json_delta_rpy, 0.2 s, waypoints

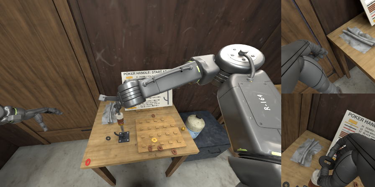R 464 29 291, 8 36 -93, 99 -11 4, 12, tips 14 22 90, 15 56 92, 6 37 56, -8 35 50, -18 34 45. L 521 371 202, -9 -33 -94, -97 26 0, 81, tips 13 10 103, 18 -89 104, 3 -90 105, -11 -90 102, -24 -88 86. Base. Camera 138 -16 621, 76 -16 -62, -21 -98 0

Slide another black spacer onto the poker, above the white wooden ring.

{"right": {"position": {"x": 0.0, "y": 0.3, "z": -12.6}, "grip": 0.11, "thumb": {"thumb_x": -0.1, "thumb_y": 1.2, "thumb_z": -0.9}, "index": {"index_x": 0.5, "index_y": -4.0, "index_z": -1.9}, "middle": {"middle_x": 0.0, "middle_y": 0.0, "middle_z": -0.5}, "ring": {"ring_x": -0.1, "ring_y": 0.4, "ring_z": -0.4}, "little": {"little_x": -0.2, "little_y": 0.2, "little_z": -0.5}}, "left": {"position": {"x": 0.1, "y": -0.2, "z": 0.0}}, "base": {"forward": 0.0, "left": 0.2, "turn_left": 0.0}}
